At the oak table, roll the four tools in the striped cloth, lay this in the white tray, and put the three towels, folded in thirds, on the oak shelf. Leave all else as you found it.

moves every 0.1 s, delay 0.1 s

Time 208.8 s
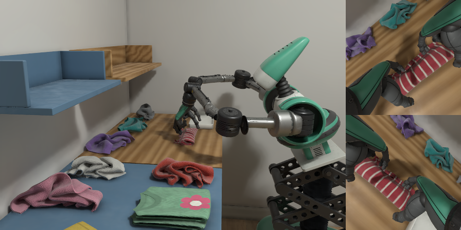C514 R524617674538592487407537495079t515500624i524594625m506594625r490540566l479539560e600565728 L520616642540592504588463472080t515500624i524406625m506406625r490460566l478461560e554584556

R500511500 L500511499
R500511500 L501510500
R501509500 L500509500
R501506500 L500506500
R500503500 L500503500
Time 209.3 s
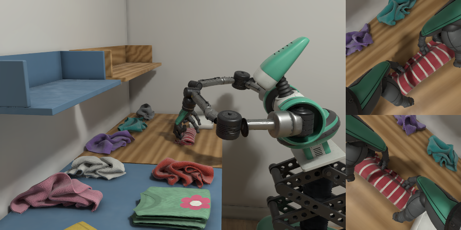C514 R524623674538592487407538495079t515500624i524594625m506594625r490540566l479539560e600566728 L520621642540591503588462472080t515500624i524406625m506406625r490460566l478461560e554587555

R500501500
hold
hold
hold
hold
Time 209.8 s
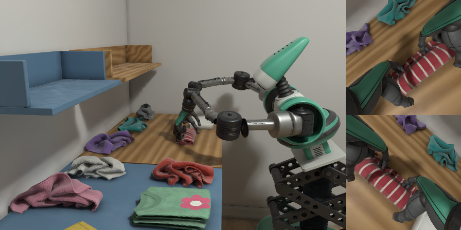C514 R524624674538592487407537495079t515500624i524594625m506594625r490540566l479539560e600567728 L520622642540591503588462472080t515500624i524406625m506406625r490460566l478461560e554588555

R499500500 L499500500
R497500501499500500500 L497500500501499500500
R495500501498501500500 L495500500502499500500
R493499501498501500500 L493499500502499500500
R492499501498501500500 L492499501502499499500
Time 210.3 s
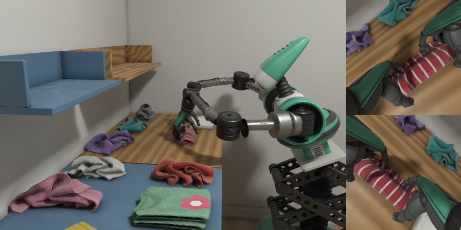C514 R522624674538591485407537495079t515500624i524594625m506594625r490540566l479539560e599567728 L519622642540591505588463472080t515500624i524406625m506406625r490460566l478461560e554588555

R492499502498501500500 L492500501502499499500
R492500502497501500500 L492500501502499499500
R492500502 L492499500502499500500
R492500502498501500500 L492500500502499500500
R492499501498501500500 L492500501503499500500
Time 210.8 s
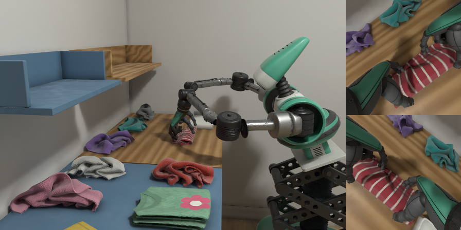C514 R518624675538591481407537495079t515500624i524594625m506594625r490540566l479539560e597568727 L514622642541591509588462472080t515500624i524406625m506406625r490460566l478461560e554589556

R492499501498501500500 L492500501503499499500
R493500501498501500500 L492500501
R494500502498501500500 L494500501501500500500
R496500502 L496499500501500500500
R498499500499500500500
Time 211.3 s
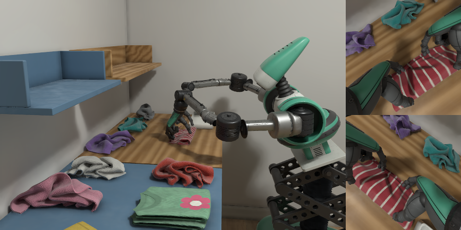C514 R514624675538590477407538495079t515500624i524594625m506594625r490540566l479539560e595569725 L510622643542590513588463472079t515500624i524406625m506406625r490460566l478461560e554589557

hold
L500500500
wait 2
Lm500499500
hold
R500498501 L500498500m500498501
R499496501 L499496500
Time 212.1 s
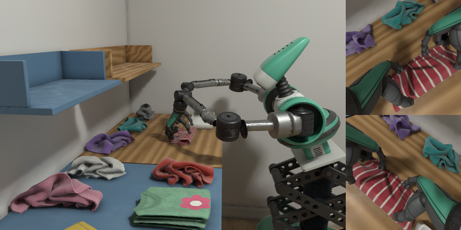C514 R514623675538589476407538495079t515500624i524594625m506594625r490540566l479539560e595569725 L510622643542590513588463472079t515500624i524406625m506406625r490460566l478461560e554590557

R498492501 L498492499
R497488501 L497487499m500501500
R499486503501501502500 L498485497500499502500m500501499e500489499
R503487505503502504500 L500487494499499505500
R508489508506503508500e515495511 L504489490497499509500
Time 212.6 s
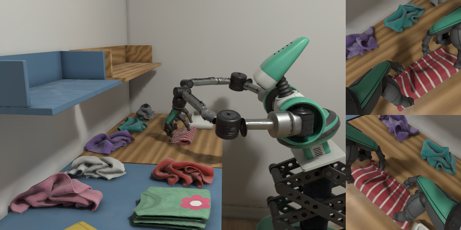C514 R512619676537590476407537495079t515500624i524594625m506594625r490540566l479539560e595568725 L509617642541590513589463472080t515500624i524406625m506405626r490460566l478461560e554587558

R513492509509504511500 L508492487495499512500
R516494510510505512500 L510494485495499515500
R517494509510506513500 L510493484495499516500
R518494509510506513500 L511494484494499515500
R517495509510505513500 L510496484494499514500
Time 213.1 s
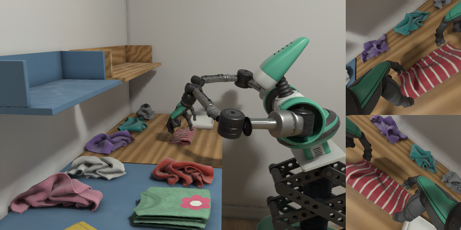C514 R518615681517598488402518507079t515500624i524594625m506594625r490540566l479539560e606564732 L511614635519598507596483476080t515500624i524406625m506405625r490460566l478461560e555584548

R514500508508505510500 L508500487495499512500
R509507505506503507500 L506506491497500509500
R505511503503502504500 L504511495498500505500
R502510501 L501510498e501500496
R501506501 L500506500
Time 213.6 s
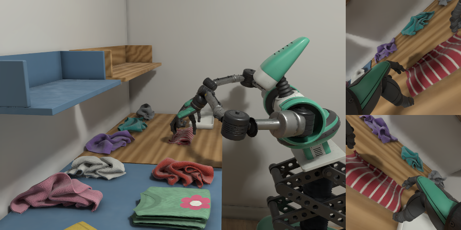C514 R524617685500600500401500515079t515500624i524594625m506594625r490540566l479539560e614564736 L514615629500600500598500478080t515500624i524406625m506405625r490460566l478461560e557584541

L500502500
hold
hold
R500502499 L501502500
R500505500 L501504500
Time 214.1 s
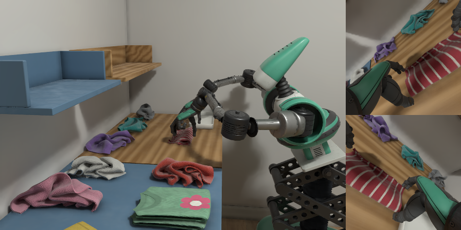C514 R524618685500600500401500515079t515500624i524594625m506594625r490540566l479539560e614565737 L514617629500600500598500478080t515500624i524406625m506405625r490460566l478461560e557583540

R500508500 L500508500
R500510500 L500510500
R500512500 L501512500
R501512500 L501512500
R501512500 L500512500
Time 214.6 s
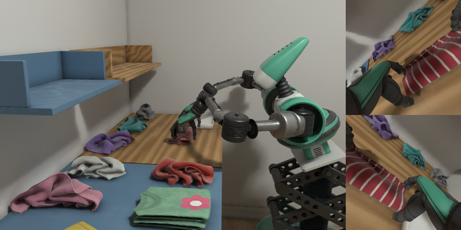C514 R524623685500600500401500515079t515500624i524594625m506594625r490540566l479539560e614566737 L515621629500600500598500478080t515500624i524406625m506405625r490460566l478461560e557585540

R500511500 L500511500
R500509500501500500500 L501509500
R500506500 L501506500
R500503500
L500500500
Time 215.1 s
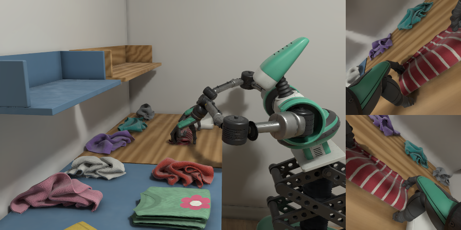C514 R524628685500600500401500515079t515500624i524594625m506594625r490540566l479539560e613567737 L515627629500600500598500478080t515500624i524406625m506405625r490460566l478461560e557588540

hold
hold
R500500500 L500501500
R500501500
L501501500
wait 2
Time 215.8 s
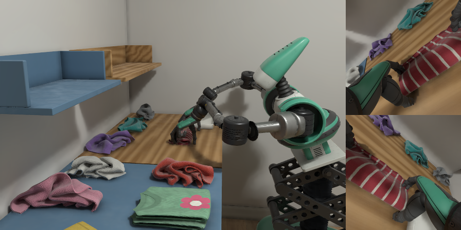C514 R524629685500600500401500515079t515500624i524594625m506594625r490540566l479539560e613567737 L515627629500600500598500478080t515500624i524406625m506405625r490460566l478461560e557588540

Lm500501501
hold
hold
R500501500m501501500
hold
hold
R500502500 Lm500502500
R500503500m500500501
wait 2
Rt500507500i500495500m500495500 Lt500495500i500506500m500505500
hold
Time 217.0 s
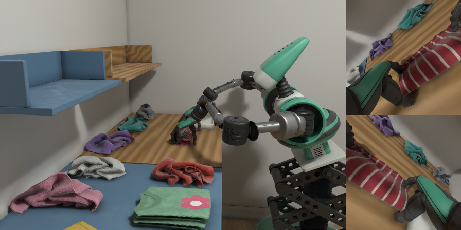C514 R524629685499600501401499515079t515500624i524594625m506594625r490540566l479539560e613568737 L515627629500600500598500478080t515500624i524406625m506406625r490460566l478461560e557588540

Rt500507500i500495500m500495500 Lt500495500i500505500m500505500
Rt500506500i500495500m500495500 Lt500495500i500506500m500505500
Rt500506501i500495500m500495501 Lt500495500m500505500
Rt500506501i500495500m500495501 Lt500495500i500506500m500505500
Rt500505500i500495500m500495501 Lt500495500i500505500m500505500
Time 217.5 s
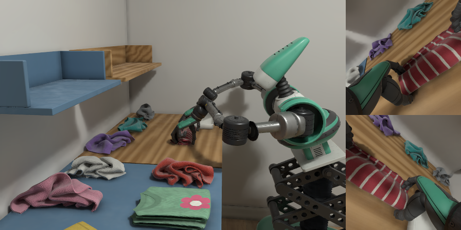C514 R524629685499600501401499515065t515507624i523586625m506589625r490540566l479539560e613568737 L515627629500600500598500478064t515493624i524415625m506412625r490460566l478461560e557588540

Ri500495500m500495500 Lt500495500i500505500m500505500
Ri500495500m500495500 Lt500496500i500505500m500505500
Rt500504500i500495500m500495500 Lt500496500i500505500m500504500
Ri500495500m500495500 Lt500496500i499505500m500505500
Rt500505500i500495500m500495500 Lt500496500i499505500
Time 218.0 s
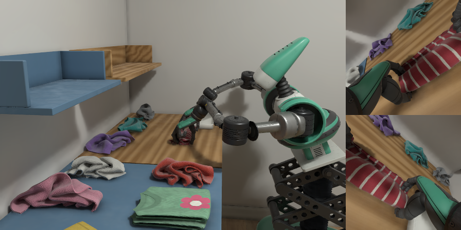C514 R524629685500600501401499515054t515512624i523579625m506583625r490540566l479539560e613568737 L515627629500600500598500478051t515486624i524421625m506419625r490460566l478461560e557588540

Ri500495500m500496500 Lt500496500i500505500m500504500
Rt500505500i500495500m500496500 Lt500496500i500505500m500504500
Ri500495500m500496500 Lt500496500i500505500m500504500
Rt500505500i500495500m500496500 Lt500496500i500505500m500504500
Ri500495500m500496501 Lt500496500i500505500m500504500
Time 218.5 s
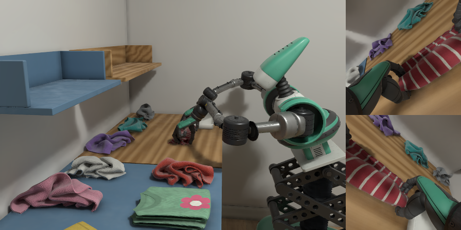C514 R524629685500600500401500515045t515515624i524573625m506576625r490540566l479539560e613568737 L515627629500600500598500478039t515480624i524426625m506426625r490460566l478461560e557588540

Rt500505500i500495500m500496501 Lt500496500i500505500m500504501
Rt500505500i500495500m500496500 Lt500496500i500505500m500504501
Rt500505500i500495500m500495500 Lt500496500i500505500m500504500
Rt500505500i500494500m500495500 Lt500496500i500506500m500505500
Rt500506500i500494500m500495500 Lt500496500i500506500m500505500
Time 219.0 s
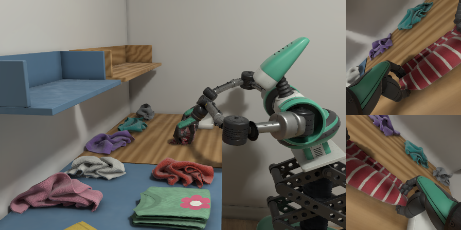C514 R524629685500600500401500515034t515519625i524566626m506570625r490540566l479539560e613568737 L515627629500600500598500478028t515475624i524433626m506432625r490460566l478461560e557588540

Rt500506500i500494500m500495500 Lt500495500i500506500m500505500
Rt500507500i500494500m500495500 Lt500495500i500506500m500505500
Rt500508499i500494499m500495500 Lt500495500i500506500m500505500
Rt500508499i500494499m500495500 Lt500495500i500507500m500505500
Rt500508499i500494500m500495500 Lt500495500i499507500m500505500
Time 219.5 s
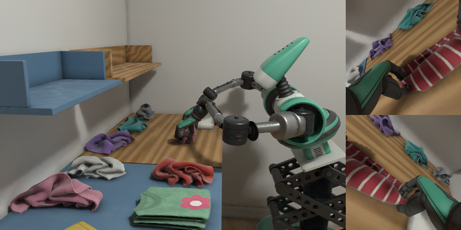C514 R524629685500600500401500515021t515524625i524557626m506562625r490540566l479539560e613568737 L515627629500600500598500478014t515469625i524440626m506440626r490460566l478461560e557588540

Rm500495500 Lt500495500i499508499m500505500
Rt500507500i500495500m500495500 Lt500494500i499508499m500505500
Rt500505500i500494499m500495500 Lt500494500i500508498m500506500
Rt500506500m500495500 Lt500493499m500506499
Rt500507500m500495500 Lt500494499i499504498m500506499
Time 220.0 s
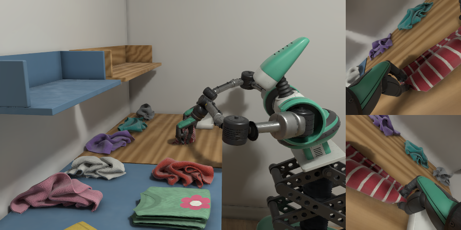C514 R524629685500600500401500515006t515532625i524550626m506554625r490540566l479539560e613568737 L515627629500600500598500478001t515464625i525448626m506447626r490460566l478461560e557588540

Rt500507499m500495500 Lt501490497i497506498m500503498l501500499
Rt501509499m500495500 Lt502480493i496510496m499507496r500500497l501499498
Rt501510499 Lt503471488i495515494m499511493l501500497
Rt501509498i499497499m499497499 Lt503470487i495516493m499512493r500500497l501500497
Rt502520494i497492497m499492496r500500498l500500498 Lr500500497l501500497
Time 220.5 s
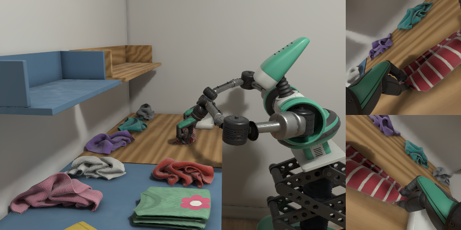C514 R524628685500600500401500515000t515533626i525548625m507549626r490540566l479539560e613567737 L515627629500600500598500478000t515462625i525448626m507450625r490460564l479461558e557588540

Rt503530488i495488495m498487493r500500497l501500497 Lt503470487r500500497
Rt504533486i495487494m498486491 Lr500500497l500500498
Ri495487494m497486492r500500497l501501497 Lr500500497l500500498
Rr500500497 Ll500500498
Rt504531487l500500498 Lr500499497l500499498
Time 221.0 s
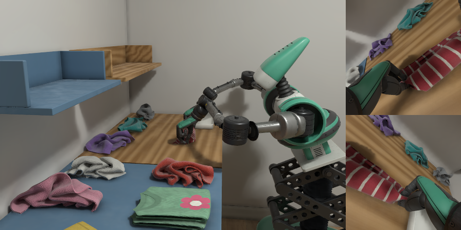C514 R524628685500600500401500515000t514535626i520549625m506548626r490540563l479539557e613567737 L515627629500600500598500478000t514460625i524447626m503454623r490460560l479461554e557588540

Rr500500497l500500498
Ri494489495l500500498 Ll500499499
Rr500501497l500501498 Lr500499499l500499499
Rl500501498
Rr500501498l500501498 Lr500499499l500499499
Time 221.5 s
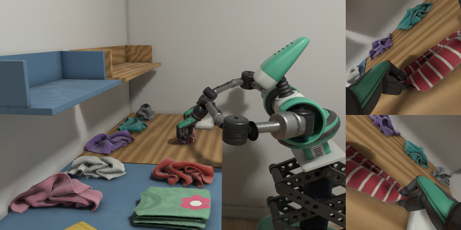C514 R524628685500600500401500515000t515535626i526546624m507548626r490540558l479540553e613567737 L515627629500600500598500478000t515460625i524447626m503454623r490459557l478459552e557588540

Rr500501498 Lr500498499
Rl500501499
Rr499501499
Rr499502499 Lr499499500
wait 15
R500503500t504538482i493486493m497484490 L499501500t505465482i494521490m502511493
R500501500t505539481i492486493m497483489e502504503 L499499500t505464481m502512493
R500499501t505540480i493485492 L499497500m501512492
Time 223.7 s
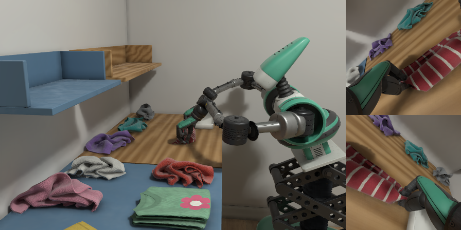C514 R524628685500600500401500515000t515536625i524547625m507547626r490543556l478542551e613567737 L515627629500600500598500478000t515460625i525448626m504453624r490457556l478458551e557588540

R500496501i493484492 L500494500m499513491
R500493500i493484492 L500492500
R500492500 L500492499
R500492500 L500493499
R500492500 L501493500
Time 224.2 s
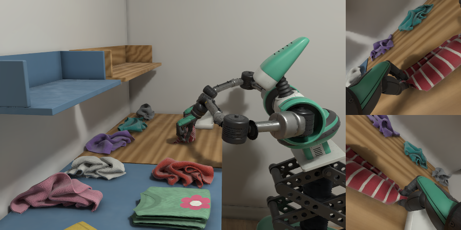C514 R524626685500600500401500515000t515536625i524547625m506547626r490543556l478542551e613568737 L515624629500600500598500478000t517460625i526448626m506452624r490457556l478458551e557587540

R500492500 L501492500
R501493500 L501493500
R501493500 L501493500
R501493500 L501493500
R500494500 L500494500
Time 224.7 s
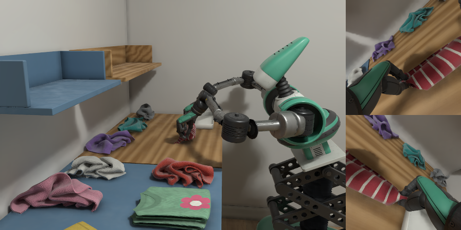C514 R524622685500600500401500515000t515536625i524547625m506547626r490543556l478542551e614566737 L515620629500600500598500478000t517460625i526448626m506452624r490457556l478458551e557586540

R500496500 L500496500
hold
hold
hold
hold
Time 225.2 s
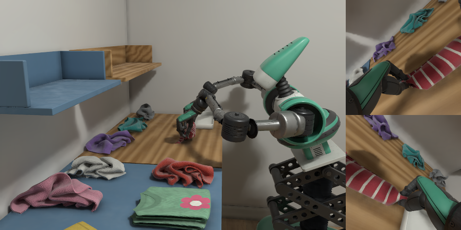C514 R524621685500600500401500515000t515536625i524547625m506547626r490543556l478542551e614566737 L515619629500600500598500478000t517460625i526448626m506452624r490457556l478458551e557585540

R501498500 L500498500
R501495500 L500495499
R501489499 L501489499
R501484499 L501484500e500490501
R501481500 L501481500
R501480501 L501480500
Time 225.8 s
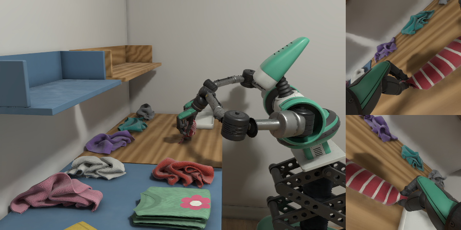C514 R524617685500600500401500515000t515536625i524547625m506547626r490543556l478542551e614565736 L515615629500600500598500478000t517460625i526448626m506452624r490457556l478458551e557583541

R502480502 L502480501
R503481504 L503481504
R506486511 L505486511
R508492518499500499500 L508491518501501499500
R511497524 L511496525
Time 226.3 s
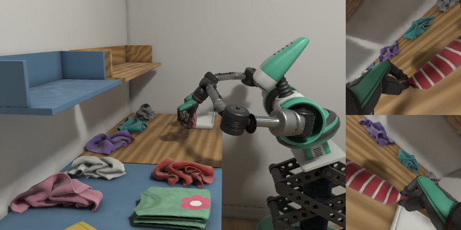C514 R525608686500600501401500515000t515536625i524547625m506547626r490543556l478542551e617563737 L516606630500600500598500478000t517460625i526448626m506452624r490457556l478458551e557579544

R512499528500500499500 L512498528501501499500e496495522
R513499529500499499500 L513499529501501499500e497493523
R513499530 L513499529501501499500
R514500530500500499500 L513500530501501499500
R513500530500500498500 L513500530501501499500
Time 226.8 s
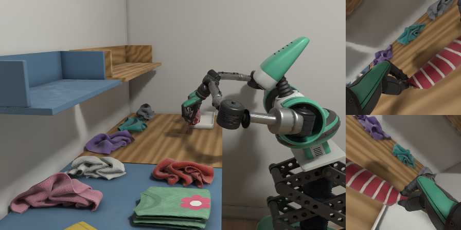C514 R531607701501600499401502515000t515536625i524547625m506547626r490543556l478542551e628568742 L523605645502600502597498476000t517460625i526448626m506452624r490457556l478458551e555576555

R513499529 L513500530501502499500
R513499529 L513499529501502499500
R513499529500500499500 L513499529501501499500
R513499530 L513499529501501499500
R513500530500500498500 L513500529501501498500e504496525
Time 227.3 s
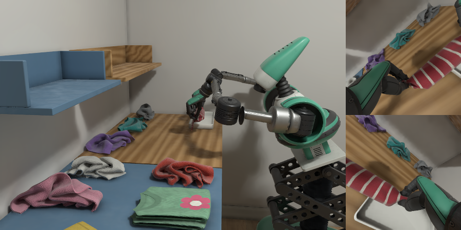C514 R538607717503600499401504515000t515536625i524547625m506547626r490543556l478542551e638576745 L530605661505600503596496474000t517460625i526448626m506452624r490457556l478458551e555576569

R513500529 L513500529502501499500e505494525
R513499529 L513499529502501499500
R514499529500500499500 L513499529e507493525
R513499529 L513499530501501499500e510485524
R513500530500500499500 L513499530501502499500e512481523
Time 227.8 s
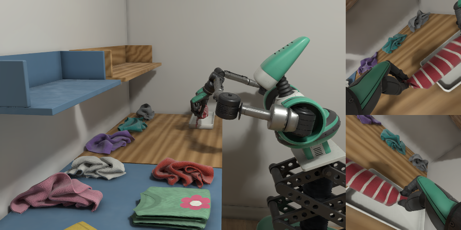C514 R545607733505600499401506515000t515536625i524547625m506547626r490543556l478542551e646582746 L536605677507600504596494472000t517460625i526448626m506452624r490457556l478458551e557573583

R513498530500500499500 L513497529502502499500e514479523
R514500529 L513499528e515484525
R513499529501500499500 L512498529501501499500
R513500529 L513500529501501498500
R512501527500500499500 L512501527
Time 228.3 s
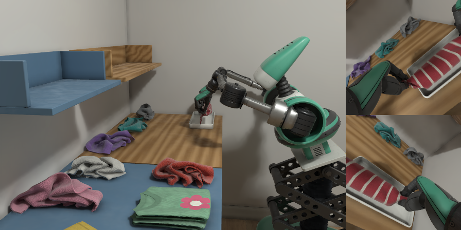C514 R552606748507600499401507515000t515536625i524547625m506547626r490543556l478542551e651587746 L543604692509599505595493470000t517460625i526448626m506452624r490457556l478458551e565565596

R511502524 L511502524502501499500
R509504517500500499500 L509504517
R506507510 L506508510
R503510504 L503510504
R502510501 L503510501
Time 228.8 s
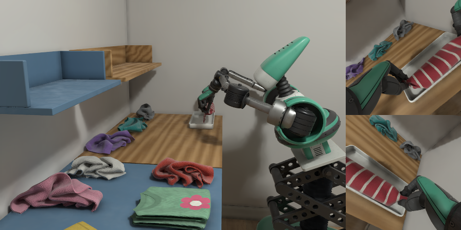C514 R557609759509600499401509515000t515536625i524547625m506547626r490543556l478542551e654590746 L548607703512599507594491468000t517460625i526448626m506452624r490457556l478458551e570568606

R502507499 L502507499
R501504499 L501504499
hold
hold
hold
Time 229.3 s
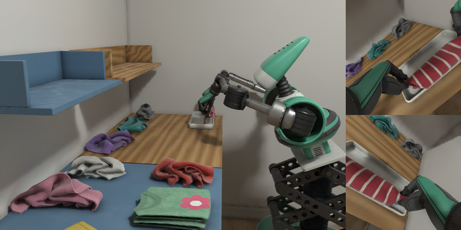C514 R558612760509600499401509515000t515536625i524547625m506547626r490543556l478542551e655592745 L549610704512599507594491468000t517460625i526448626m506452624r490457556l478458551e570569606

R501499500
hold
hold
hold
hold
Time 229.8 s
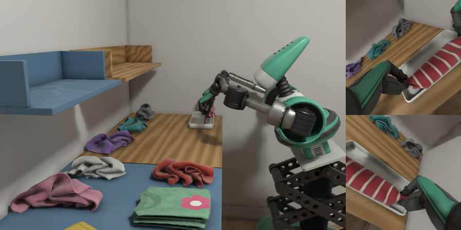C514 R558612760509600499402509515000t515536625i524547625m506547626r490543556l478542551e655592745 L549610704512599507594491468000t517460625i526448626m506452624r490457556l478458551e570569606

R500501500 L500502500501501499500
R499503501 L500504500503502499500
R499506501 L499506500505504498500
R499507501 L498507500506505498500e490505487
R499508502 L498509501507505497500e490506487
